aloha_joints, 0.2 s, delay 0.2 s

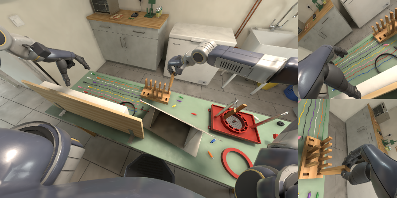R joints 31 104 -100 83 90 -41 1, 607 -63 1069, 23 -12 -97, 62 79 5, 7, tips 15 36 124, 23 58 125, 7 58 125, -10 42 56, -22 42 51. L joints 89 84 -52 107 91 -92 6, 402 381 1172, 0 0 -100, -98 18 0, 96, tips 15 12 123, 23 -106 124, 6 -106 125, -10 -40 66, -21 -39 60. Torso joints 618. Base. Camera 106 12 1469, 58 9 -81, 15 -99 0
[1.549, 1.471, -0.902, 1.862, 1.593, -1.597, 0.110, 1.00, 0.015, 0.012, 0.123, 0.023, -0.106, 0.124, 0.006, -0.106, 0.125, -0.010, -0.040, 0.066, -0.021, -0.039, 0.060, 0.538, 1.820, -1.751, 1.444, 1.572, -0.724, 0.016, 0.07, 0.015, 0.036, 0.124, 0.023, 0.058, 0.125, 0.007, 0.058, 0.125, -0.010, 0.042, 0.056, -0.022, 0.042, 0.051, 0.618, 0.000, 0.000, 0.000]

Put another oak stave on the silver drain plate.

[1.549, 1.468, -0.905, 1.864, 1.590, -1.595, 0.109, 1.00, 0.015, 0.012, 0.123, 0.023, -0.106, 0.124, 0.006, -0.106, 0.125, -0.010, -0.040, 0.066, -0.021, -0.039, 0.060, 0.809, 1.757, -1.627, 1.625, 1.292, -0.900, 0.340, 0.00, 0.017, 0.054, 0.117, 0.022, 0.048, 0.122, 0.006, 0.050, 0.121, -0.011, 0.042, 0.056, -0.022, 0.042, 0.050, 0.619, 0.000, 0.000, 0.000]
